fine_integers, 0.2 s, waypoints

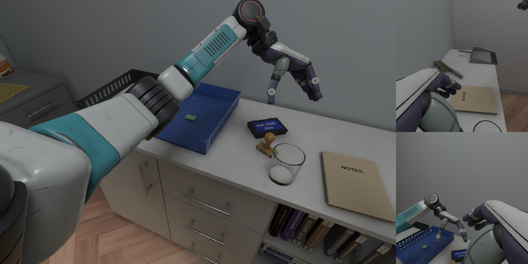R 512 -6 371, -15 75 -64, 82 45 34, 93, tips 15 -10 122, 21 103 119, 4 105 123, -13 105 119, -28 101 98. L 623 191 224, -37 -45 -81, -74 67 -4, 93, tips 15 10 122, 21 -103 119, 4 -105 123, -13 -106 120, -28 -101 99. Camera 133 58 490, 56 52 -64, 68 -73 0
51179,-629,37134,-10886,-22063,-9115,9310,1482,-971,12204,2128,10338,11906,393,10506,12291,-1256,10535,11947,-2837,10149,9843,62314,19143,22422,10215,-23509,3738,9310,1486,1041,12198,2085,-10326,11908,357,-10494,12341,-1257,-10589,11952,-2812,-10096,9873

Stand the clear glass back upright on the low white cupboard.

51211,-610,37120,-10883,-22068,-9116,9310,1481,-970,12204,2128,10337,11907,393,10506,12291,-1256,10535,11947,-2837,10149,9843,62494,19345,24029,10206,-23501,3721,9310,1468,1016,12205,2077,-10329,11933,362,-10452,12343,-1250,-10592,11974,-2804,-10114,9869
